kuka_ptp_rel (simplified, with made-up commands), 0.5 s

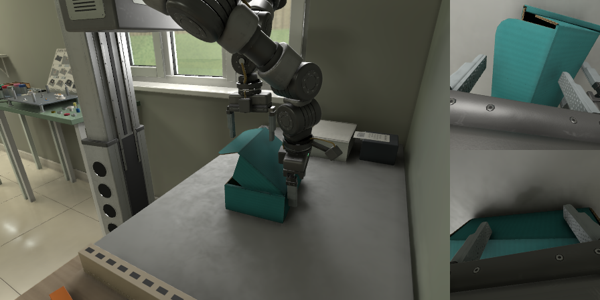R joints 69 8 -119 52 -41 8 -35, 578 -115 858, 4 21 -98, -6 -97 -22, 110. L joints 80 -10 -118 84 -63 -10 89, 431 -39 960, 5 0 -100, 99 -9 5, 110. Torso joints 947. Base. Camera 625 -751 1224, -34 86 -39, 94 35 -3

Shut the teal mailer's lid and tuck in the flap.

R: PTP_REL {A1 0.00, A2 0.03, A3 0.00, A4 -0.02, A5 0.02, A6 0.05, A7 -0.04}
L: PTP_REL {A1 0.00, A2 -0.33, A3 -0.55, A4 -0.58, A5 0.46, A6 0.56, A7 -0.20}
